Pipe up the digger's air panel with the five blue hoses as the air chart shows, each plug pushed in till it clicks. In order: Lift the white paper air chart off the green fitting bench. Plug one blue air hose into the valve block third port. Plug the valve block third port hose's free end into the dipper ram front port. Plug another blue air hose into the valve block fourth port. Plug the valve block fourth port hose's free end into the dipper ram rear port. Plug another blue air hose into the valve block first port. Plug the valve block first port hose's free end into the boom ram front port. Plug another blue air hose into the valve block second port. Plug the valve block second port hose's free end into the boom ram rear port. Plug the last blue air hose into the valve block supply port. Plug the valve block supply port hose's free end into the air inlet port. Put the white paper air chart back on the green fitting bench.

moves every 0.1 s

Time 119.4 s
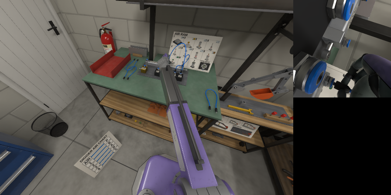C550 R554627467579540546450499587000t516536604i519558604m507533570r492528564l483531557e533606395 E520550

R502508499
R502508499
R502507499
R502507499
R502507499
hold
R502503499
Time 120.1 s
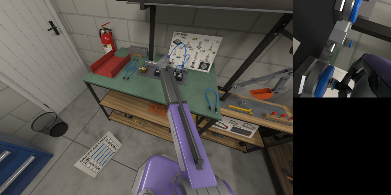C550 R554628467579540546450499587000t515536604i519558604m507533570r492528564l483531557e533607396 E520550

R501500500
R501499500
R501498499
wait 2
R501498499
R501497499
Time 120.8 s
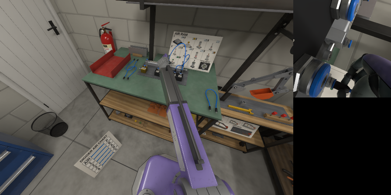C550 R555622471579540547449500586000t517536604i519558604m507533570r492528564l483531557e535601399 E520550

hold
hold
R501497499501500500500t501511494i502490494r500500499
Rt499500500i499500500r500501500l499500500
Rt500499500i499500500r499500500l499500500
Ri499500500r500499500l501500500
